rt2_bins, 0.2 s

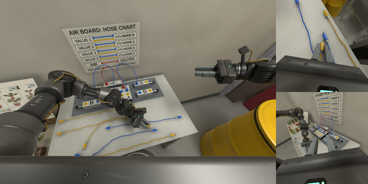R 479 -282 345, 33 90 -28, 94 -34 -1, 28. L 331 -59 25, -25 -66 -71, -93 36 0, 14. Base. Head 0 53. Camera 125 0 649, 61 0 -80, 0 -100 0

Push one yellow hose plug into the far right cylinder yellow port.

0 128 128 128 128 128 128 191 131 113 152 124 120 121 255 128 128 128 128 128
